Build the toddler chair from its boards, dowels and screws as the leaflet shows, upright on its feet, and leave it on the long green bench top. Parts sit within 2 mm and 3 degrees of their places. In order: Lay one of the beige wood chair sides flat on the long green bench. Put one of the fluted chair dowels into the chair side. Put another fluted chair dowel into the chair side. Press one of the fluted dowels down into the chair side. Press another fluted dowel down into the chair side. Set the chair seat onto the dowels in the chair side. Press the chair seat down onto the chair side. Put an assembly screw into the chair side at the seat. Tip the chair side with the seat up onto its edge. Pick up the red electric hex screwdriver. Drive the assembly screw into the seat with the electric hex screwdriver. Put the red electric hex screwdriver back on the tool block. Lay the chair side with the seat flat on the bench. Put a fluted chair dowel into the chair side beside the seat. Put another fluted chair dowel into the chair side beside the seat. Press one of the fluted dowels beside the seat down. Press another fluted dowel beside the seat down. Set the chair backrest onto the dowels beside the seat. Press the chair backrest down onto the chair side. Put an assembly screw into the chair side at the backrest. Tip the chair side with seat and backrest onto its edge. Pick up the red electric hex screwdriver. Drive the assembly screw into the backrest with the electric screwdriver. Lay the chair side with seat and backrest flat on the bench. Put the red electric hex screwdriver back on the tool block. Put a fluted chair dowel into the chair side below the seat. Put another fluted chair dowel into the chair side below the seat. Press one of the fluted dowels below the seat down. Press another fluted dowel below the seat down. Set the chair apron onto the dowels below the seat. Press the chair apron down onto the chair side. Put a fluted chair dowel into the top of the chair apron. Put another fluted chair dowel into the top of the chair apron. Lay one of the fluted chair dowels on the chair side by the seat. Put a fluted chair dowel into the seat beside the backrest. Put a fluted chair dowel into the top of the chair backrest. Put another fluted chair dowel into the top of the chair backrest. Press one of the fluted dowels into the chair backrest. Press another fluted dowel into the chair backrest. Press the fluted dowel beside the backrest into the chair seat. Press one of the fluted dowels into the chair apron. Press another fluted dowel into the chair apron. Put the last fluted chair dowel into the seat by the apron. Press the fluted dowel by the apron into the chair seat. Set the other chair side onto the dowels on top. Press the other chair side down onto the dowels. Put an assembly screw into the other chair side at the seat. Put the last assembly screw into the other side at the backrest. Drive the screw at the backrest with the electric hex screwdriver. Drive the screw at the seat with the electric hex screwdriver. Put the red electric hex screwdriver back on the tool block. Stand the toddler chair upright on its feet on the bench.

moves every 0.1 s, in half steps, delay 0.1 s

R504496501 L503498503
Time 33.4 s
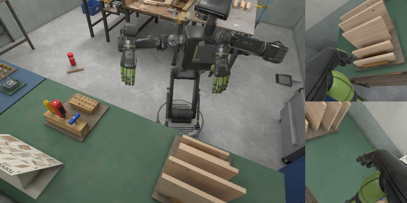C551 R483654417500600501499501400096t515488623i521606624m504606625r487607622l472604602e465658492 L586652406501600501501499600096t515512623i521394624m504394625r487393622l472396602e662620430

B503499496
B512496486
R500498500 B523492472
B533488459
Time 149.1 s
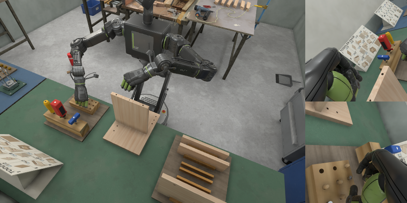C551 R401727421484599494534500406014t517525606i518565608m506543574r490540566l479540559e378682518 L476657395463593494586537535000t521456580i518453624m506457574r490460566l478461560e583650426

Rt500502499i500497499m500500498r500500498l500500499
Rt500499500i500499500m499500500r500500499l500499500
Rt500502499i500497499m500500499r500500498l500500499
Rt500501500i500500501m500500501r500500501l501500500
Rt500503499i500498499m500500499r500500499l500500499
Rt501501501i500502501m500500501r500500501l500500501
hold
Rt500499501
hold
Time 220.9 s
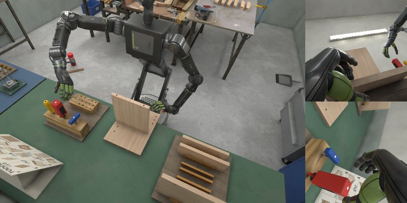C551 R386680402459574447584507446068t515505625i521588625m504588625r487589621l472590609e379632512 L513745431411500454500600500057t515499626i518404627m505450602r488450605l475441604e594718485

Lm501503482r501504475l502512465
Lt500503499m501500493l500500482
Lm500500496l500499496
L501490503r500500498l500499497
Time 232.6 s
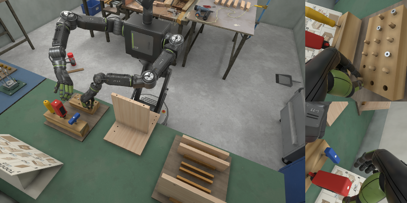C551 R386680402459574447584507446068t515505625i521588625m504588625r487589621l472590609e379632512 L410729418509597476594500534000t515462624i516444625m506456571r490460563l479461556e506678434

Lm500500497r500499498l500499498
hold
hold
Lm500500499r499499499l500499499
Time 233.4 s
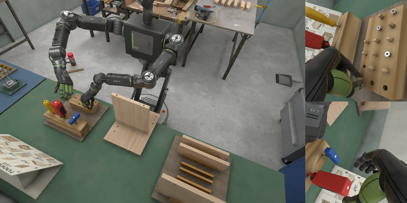C551 R386680402459574447584507446068t515505625i521588625m504588625r487589621l472590609e379632512 L410729418509597476594500534000t515462624i516444625m506456567r490459560l478459553e506678434

L502488501e493482497
hold
hold
hold
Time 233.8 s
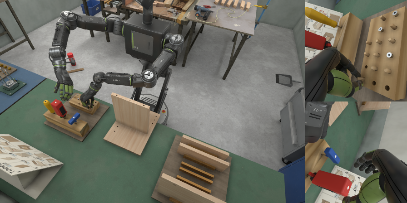C551 R386680402459574447584507446068t515505625i521588625m504588625r487589621l472590609e379632512 L410727418509597476594500535000t515462624i516444625m506456567r490459559l478459553e506675434

hold
hold
hold
hold
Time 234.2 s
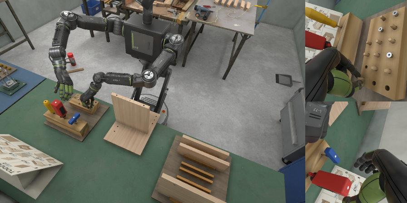C551 R386680402459574447584507446068t515505625i521588625m504588625r487589621l472590609e379632512 L410727418509597476594500534000t515462624i516444625m506456567r490459560l478459553e506675434

hold
hold
hold
hold
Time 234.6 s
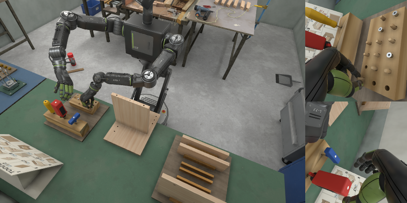C551 R386680402459574447584507446068t515505625i521588625m504588625r487589621l472590609e379632512 L410727418509597476594500534000t515462624i516444625m506456567r490459559l478459553e506675434

hold
hold
hold
hold
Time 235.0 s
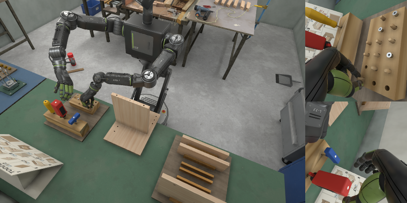C551 R386680402459574447584507446068t515505625i521588625m504588625r487589621l472590609e379632512 L410727418509597476594500534000t515462624i516444625m506456567r490459559l478459553e506675434

hold
hold
hold
hold
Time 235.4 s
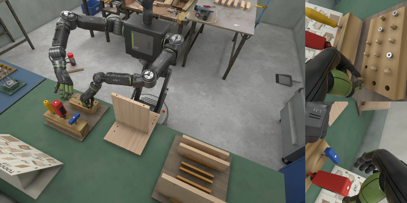C551 R386680402459574447584507446068t515505625i521588625m504588625r487589621l472590609e379632512 L410727418509597476594500534000t515462624i516444625m506456567r490459559l478459553e506675434

hold
hold
hold
hold
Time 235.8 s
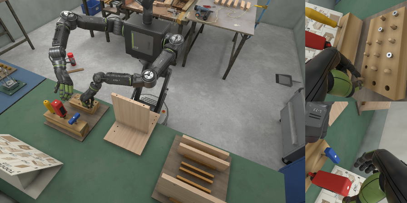C551 R386680402459574447584507446068t515505625i521588625m504588625r487589621l472590609e379632512 L410727418509597476594500534000t515462624i516444625m506456567r490459559l478459553e506675434

hold
hold
hold
hold
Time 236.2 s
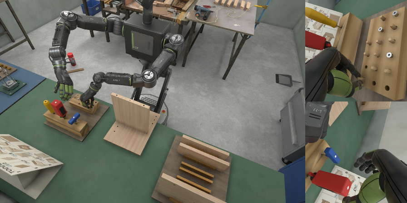C551 R386680402459574447584507446068t515505625i521588625m504588625r487589621l472590609e379632512 L410727418509597476594500534000t515462624i516444625m506456567r490459559l478459553e506675434

hold
hold
hold
L504476501t502492498i501507498m500500499r500499499
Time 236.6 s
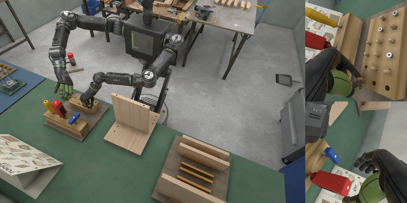C551 R386680402459574447584507446068t515505625i521588625m504588625r487589621l472590609e379632512 L410727418509597476594500534000t515462624i516444625m506456567r490459559l478459553e506675434

L506454500t502490497i501509497m500500498r500499498l500500499
L520440499m500500497r500499498l500499498e509464482
L535436499i502510497r500499498e526460474
L555432496m500499498r500499498e546464467
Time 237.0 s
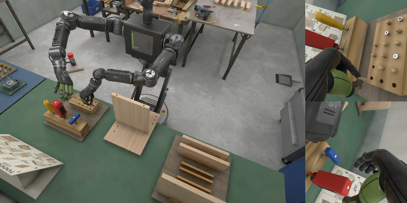C551 R386680402459574447584507446068t515505625i521588625m504588625r487589621l472590609e379632512 L413718418509596475594500534000t515462624i516444625m507456565r490458558l478458552e507671431

L571428496
L579428495
L579428495
L579426495
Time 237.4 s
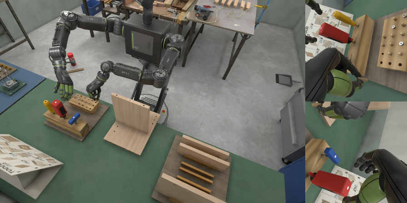C551 R386680402459574447584507446068t515505625i521588625m504588625r487589621l472590609e379632512 L427703417508596475594501534000t515462624i517444626m507455563r490457556l478458551e520664424

L578426495503500499500
L578426495
L579428495e564464487
L584434495e573464490
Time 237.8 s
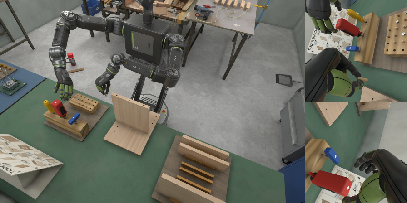C551 R386680402459574447584507446068t515505625i521588625m504588625r487589621l472590609e379632512 L444687416508597475594501534000t515462624i517444626m507455563r490457556l478458551e534657419

L589440493
L596454491
L603472492
L605488490
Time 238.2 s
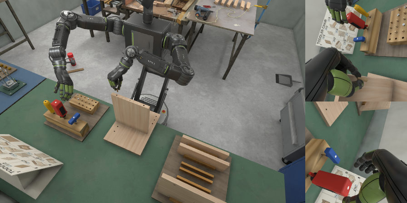C551 R386681402459574447584507446068t515505625i521588625m504588625r487589621l472590609e379632512 L463677414509597475594500534000t515462624i517444626m507455563r490457556l478458551e551651418

L606502489
L604514488
L602522487
L597534485
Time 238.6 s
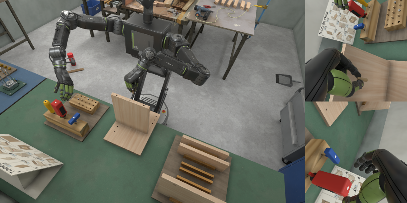C551 R386680402459574447584507446068t515505625i521588625m504588625r487589621l472590609e379632512 L485678412509597475594500534000t515462624i517444626m507455563r490457556l478458551e573654422

L587548481
L574564478
L559578476
L542590476
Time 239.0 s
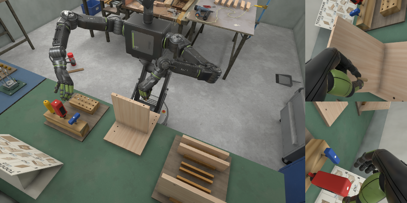C551 R386680402459574447584507446068t515505625i521588625m504588625r487589621l472590609e379632512 L503690407509597476594500534000t515462624i517444626m507455563r490457556l478458551e594659432

L532594474
L529596475
L529594475498500499500
L526596478e514518514
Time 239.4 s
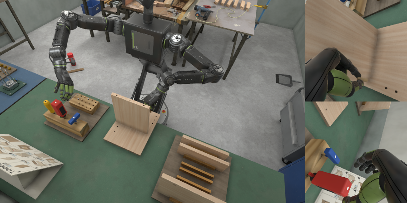C551 R386680402459574447584507446068t515505625i521588625m504588625r487589621l472590609e379632512 L510711401509597476594500534000t515462624i517444626m507455563r490457556l478458551e601664439

L523592479e504514506
L516576487e502520505
L509556495e496516500
L502530501e496508499
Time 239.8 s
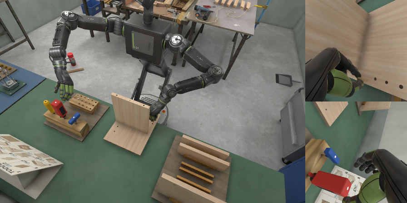C551 R386680402459574447584507446068t515505625i521588625m504588625r487589621l472590609e379632512 L514729397509597476594500534000t515462624i517444626m507455563r490457556l478458551e603668441

Le496504499
hold
hold
hold
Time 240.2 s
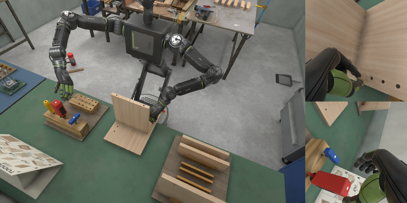C551 R386680402459574447584507446068t515505625i521588625m504588625r487589621l472590609e379632512 L514732397509597476594500534000t515462624i517444626m507455563r490457556l478458551e603669441

hold
L499498502
L497498501t503490497i501510496
hold
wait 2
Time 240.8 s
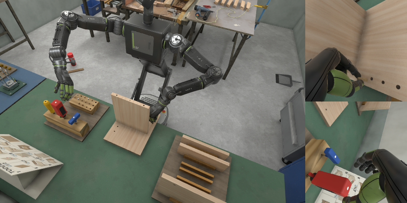C551 R386680402459574447584507446068t515505625i521588625m504588625r487589621l472590609e379632512 L514732397509597476594500534000t516462625i516444625m507455563r490457556l478458551e602669441

L499506508
L498512516
hold
L498500506
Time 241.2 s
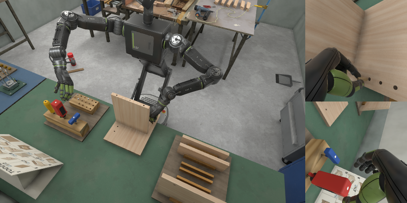C551 R386680402459574447584507446068t515505625i521588625m504588625r487589621l472590609e379632512 L513733399509597476594500534000t517462625i516444625m507455563r490457556l478458551e602670441

L499498502t500490497
hold
hold
L501500503
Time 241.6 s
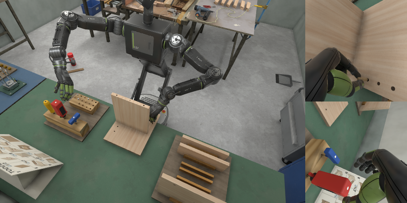C551 R386680402459574447584507446068t515505625i521588625m504588625r487589621l472590609e379632512 L513734399509597476594500534000t516462625i516444625m507455563r490457556l478458551e602670441

L502502501
L502506501
L501508503
L501508503
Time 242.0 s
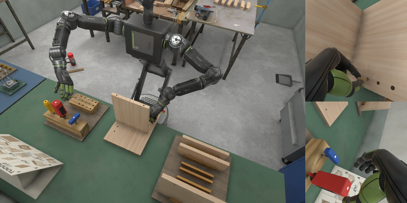C551 R386680402459574447584507446068t515505625i521588625m504588625r487589621l472590609e379632512 L514734399509597476594500534000t516462625i516444625m507455563r490457556l478458551e602671441

L499508502
L501506503
hold
hold
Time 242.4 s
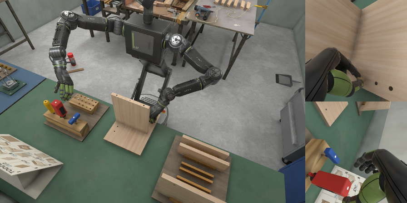C551 R386680402459574447584507446068t515505625i521588625m504588625r487589621l472590609e379632512 L513736399509597476594500534000t516462624i516444625m507455563r490457556l478458551e602671441

Lt501495498i501505498
Lt500501500i500501500
Lt500502500i500498500
Lt500504500i499496500
Lt500506500i499495500m500500502r500501502l500501501
Li499495500m500501506r500500504l501502505
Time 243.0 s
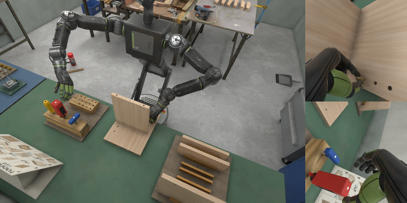C551 R386680402459574447584507446068t515505625i521588625m504588625r487589621l472590609e379632512 L513736399509597476594500534001t515464624i516441625m507455563r490457556l478458551e602671441

Li500498500m500501504r500501504l500501504
Lm500502505l501502503
L501482503500498500500m500501504r500503504l501502503
L505452504500494500500m500501504r500502504
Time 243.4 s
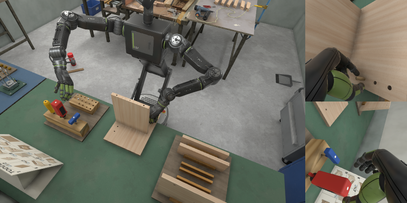C551 R386680402459574447584507446068t515505625i521588625m504588625r487589621l472590609e379632512 L514737399509597476594500534007t515469624i515437625m507456568r490458561l478460556e602671442

L512430507501484503500r500501504l500500502
L523428512503474503500m500500502
L529430514504466506500l500499501
L531430515504464506500m499499502
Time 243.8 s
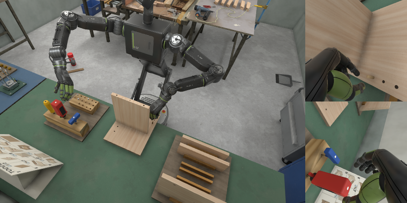C551 R386680402459574447584507446068t515505625i521588625m504588625r487589621l472590609e379632512 L516724400510597478589501545007t515469624i516438625m507457573r490460565l479461558e606667444

L531430515505464504500
L530432516505464504500l500500501
L527432517505464504500
L523430518505464504500
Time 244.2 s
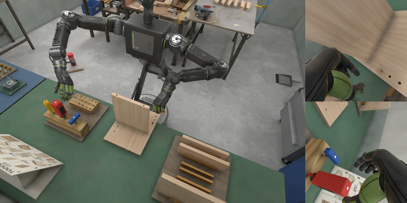C551 R386680402459574447584507446068t515505625i521588625m504588625r487589621l472590609e379632512 L523710403511598484574502567007t515469624i516438625m506456574r490460566l479461559e610662448

L499434523505468504500
L461446532503474503500
L428470534e428514426
L406500529501504498500e413520422
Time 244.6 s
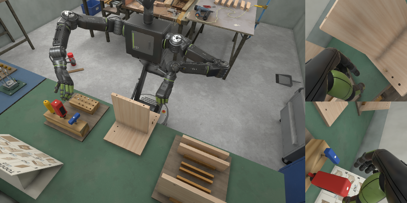C551 R387680402459574447584507446068t515505625i521588625m504588625r487589621l472590609e379632512 L523697408511599489556503583007t515469624i516438625m506456574r490460566l478461560e607660444

L398518528499514497500e405526430
L396524527499518497500
L398524528497518497500
L398524528497518497500
